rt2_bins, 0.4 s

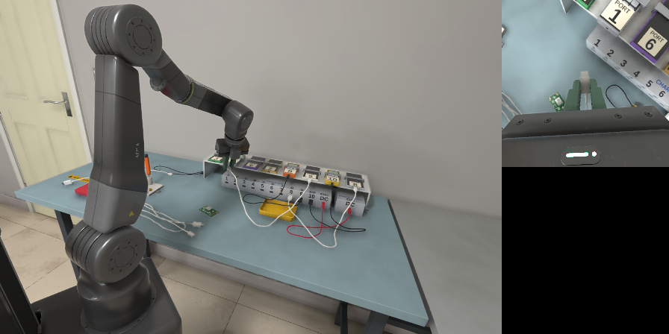R 497 198 144, 9 38 -92, 97 -23 0, 15. Base. Camera 44 -508 505, 57 72 -40, 80 -60 5

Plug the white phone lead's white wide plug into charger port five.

0 157 91 97 128 128 53 255 128 128 128
